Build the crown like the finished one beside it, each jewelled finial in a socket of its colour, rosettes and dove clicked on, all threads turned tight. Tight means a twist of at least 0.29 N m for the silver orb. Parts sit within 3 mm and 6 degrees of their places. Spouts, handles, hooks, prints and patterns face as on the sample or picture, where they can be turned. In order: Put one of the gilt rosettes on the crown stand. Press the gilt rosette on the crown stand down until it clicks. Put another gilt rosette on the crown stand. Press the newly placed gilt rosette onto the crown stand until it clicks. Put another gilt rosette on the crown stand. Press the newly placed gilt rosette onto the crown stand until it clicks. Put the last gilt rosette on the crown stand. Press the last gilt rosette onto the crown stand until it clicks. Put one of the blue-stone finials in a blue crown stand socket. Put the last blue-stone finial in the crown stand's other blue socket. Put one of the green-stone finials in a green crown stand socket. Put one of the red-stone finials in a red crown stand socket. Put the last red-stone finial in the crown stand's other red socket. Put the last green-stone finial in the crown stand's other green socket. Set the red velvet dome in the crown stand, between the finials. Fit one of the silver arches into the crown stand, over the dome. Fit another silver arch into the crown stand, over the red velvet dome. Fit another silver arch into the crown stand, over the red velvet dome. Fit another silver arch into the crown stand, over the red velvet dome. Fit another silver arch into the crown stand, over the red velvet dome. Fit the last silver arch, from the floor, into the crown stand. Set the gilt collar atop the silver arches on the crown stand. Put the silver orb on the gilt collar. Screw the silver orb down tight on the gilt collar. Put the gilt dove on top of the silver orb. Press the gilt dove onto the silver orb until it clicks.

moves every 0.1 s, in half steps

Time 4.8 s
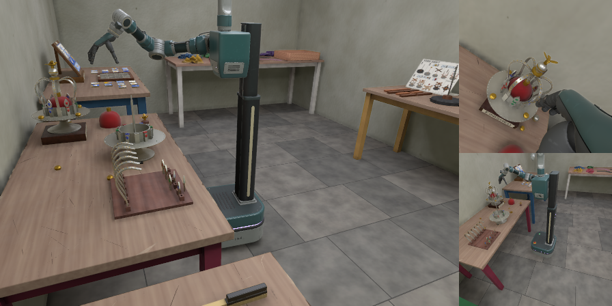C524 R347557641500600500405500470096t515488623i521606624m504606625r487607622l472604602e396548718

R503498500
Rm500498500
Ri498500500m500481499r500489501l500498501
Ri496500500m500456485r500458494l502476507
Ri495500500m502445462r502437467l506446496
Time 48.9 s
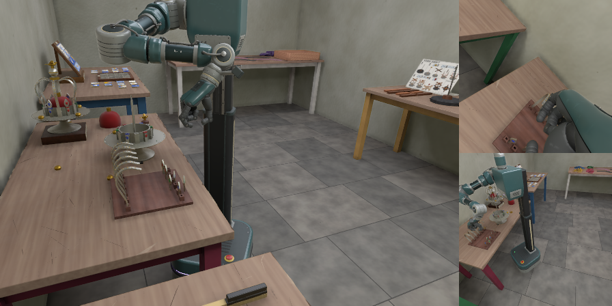C524 R479580472501600501420501440017t517524607i517569608m506543574r490540566l479539559e417524492

hold
hold
hold
hold
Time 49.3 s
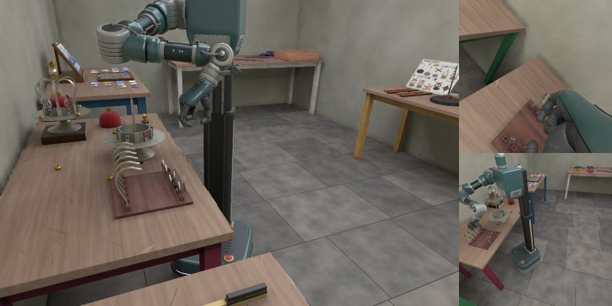C524 R478580472501600501420501440017t517524607i517569608m506543574r490540566l479539559e416524492

hold
hold
R474506499500496500500t500499500i500501500e471472503
R442514497500490500500t500496500i500504500e445440507
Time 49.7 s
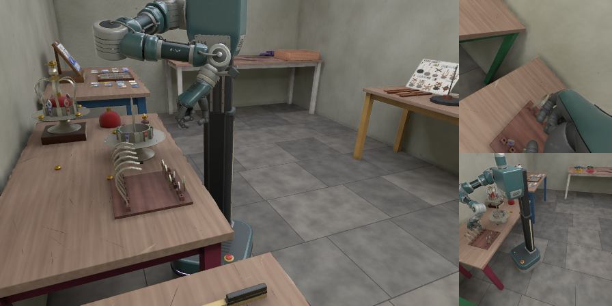C524 R474581472501600501421501439018t517524607i517570608m506543574r490540566l479539559e414521492

R416518496500486500500e423438521
R402522498500482500500t500498500e404458541
R391526503500476500500e392476561
R388528506500472500500e385490581
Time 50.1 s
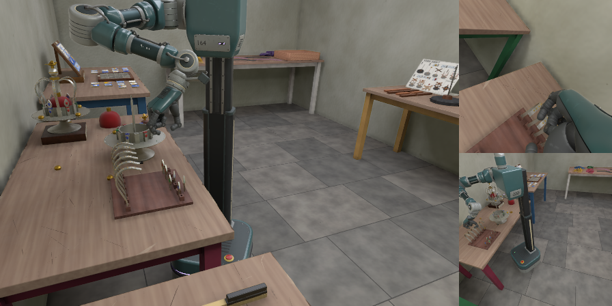C524 R452587471501600501432501427022t517521607i517573608m506543574r490540566l479539559e395512501

R387526514500470500500e389490595
R390528523500470500500e396486606
R395528533500470500500e407486615
R400530546500470500500e416488629
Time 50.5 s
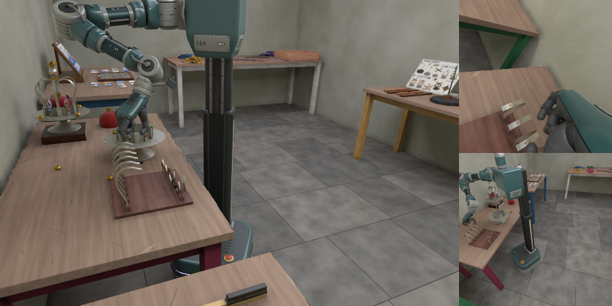C524 R430592475501600502448502415022t517521607i517573608m506543574r490540566l479539559e372509523

R404528557500470500500e426498646
R407528565500470500500e440508662
R414530574498472500500e455506670
R419530581498474500500e475492656
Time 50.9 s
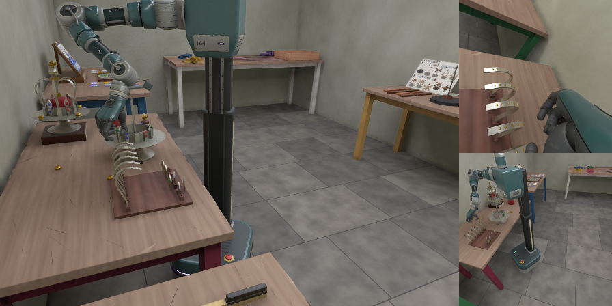C524 R407600491501600502471502404022t517521607i517573608m506543574r490540566l479539559e359510556

R430538580500478500500e491486626
R441550571500482500500e500492599
R452568559500488500500
R464584548500492500500
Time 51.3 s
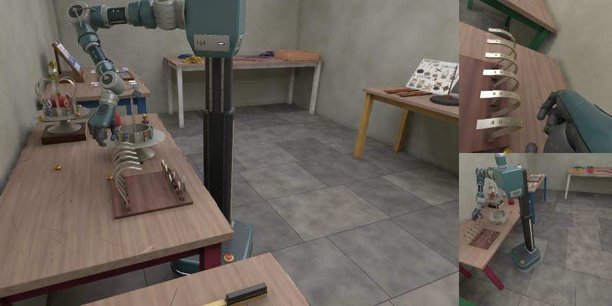C524 R394613505500600502482502402022t517521607i517573608m506543574r490540566l479539559e358508577

R478600532
R485608522
R492602515
R495584511500498500500
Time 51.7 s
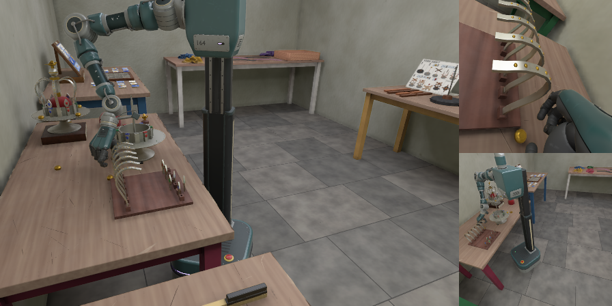C524 R391633509501600502484502401022t517521607i517573608m506543574r490540566l479539559e359518568

R497560508
R497538506500500502500e507524479
R500516504
R502502500
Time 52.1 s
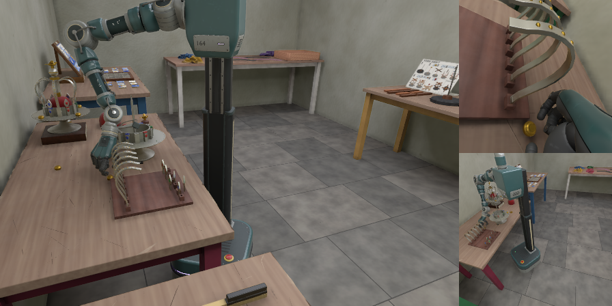C524 R391643511500600502484502401022t517521607i517573608m506543574r490540566l479539559e361524563

hold
hold
R500504496
R501512492
R501514490
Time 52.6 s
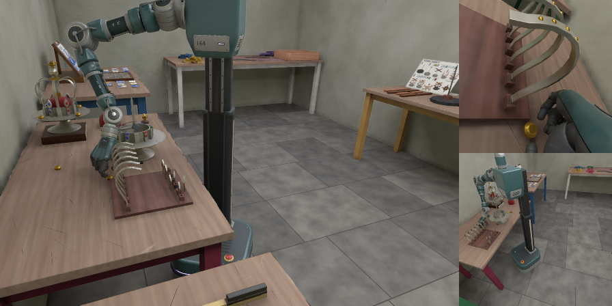C524 R390644510500600502484502401022t517521607i517573608m506543574r490540566l479539559e361525562

R501514492
R500512498
R502508500
hold
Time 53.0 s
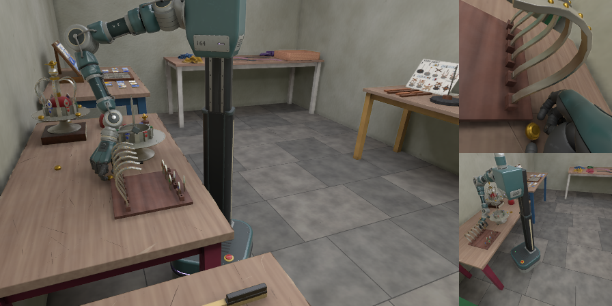C524 R390647508500600502484502401022t517521607i517573608m506543574r490540566l479539559e362527561

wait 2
R502500502t500501500i500499500
R502502502t500503499i500497499m500500499l500500499
R502504500t500502500m500501500l500500501
R502504500t500501500m500501500l501500500
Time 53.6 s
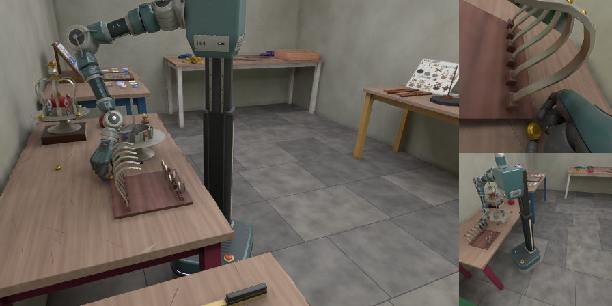C524 R390648508500600502484502401019t517523606i517571607m506544574r490540566l479539559e362528561

R502504500t500503499i500497499m500500499r500500499l500500499
R502504502t500499500i500500501m500499500r500500501l500500499
R502506502t500502500i500497500m500499500r500500499
R502506500t500500501i500500501m500500501r500500501l500500501
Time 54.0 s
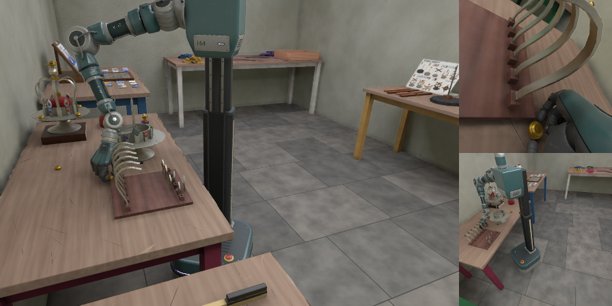C524 R390649509500600502484502401017t517524606i517570607m506543574r490540566l479539559e363529560

R502504500t500502500i500498500
R502504500t501500500i500501500
R502504502t500499500
R504506502t500499500
